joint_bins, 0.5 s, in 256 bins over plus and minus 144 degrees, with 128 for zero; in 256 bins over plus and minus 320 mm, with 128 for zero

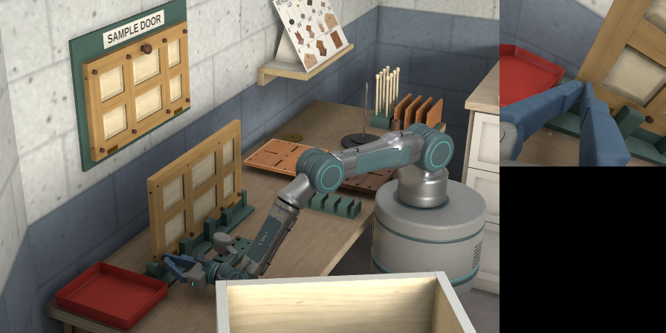R joints -59 80 62 -113 73 -44, 619 566 77, 100 -4 0, -4 -98 17, 3. Torso joints 136. Base. Camera -472 2214 1310, 40 -81 -43, -90 -44 0

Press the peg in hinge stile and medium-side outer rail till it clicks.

128 128 127 128 128 127 18 128 128 128 128
